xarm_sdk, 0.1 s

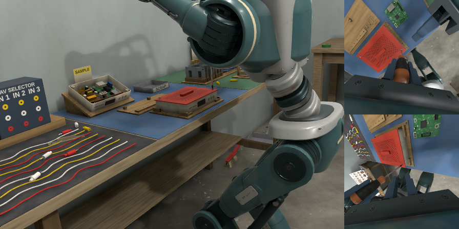R 318 -201 147, -17 66 -73, 0 -74 -67, 21. L 298 -115 204, 0 0 -100, -81 -58 0, 29. Base. Camera -394 969 376, 61 -73 -31, -78 -62 -8
right.set_servo_cartesian([318.3, -200.5, 147.4, -137.4, 7.2, 6.5])
right.set_gripper_position(164)
left.set_servo_cartesian([298.3, -114.7, 204.1, 179.8, 0.0, -54.5])
left.set_gripper_position(223)
base.move(0.0, 0.0, 0.0)

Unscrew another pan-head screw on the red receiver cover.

right.set_servo_cartesian([318.4, -200.7, 147.4, -137.4, 7.2, 6.5])
left.set_servo_cartesian([298.8, -113.6, 201.6, 179.7, 0.0, -25.0])
left.set_gripper_position(0)
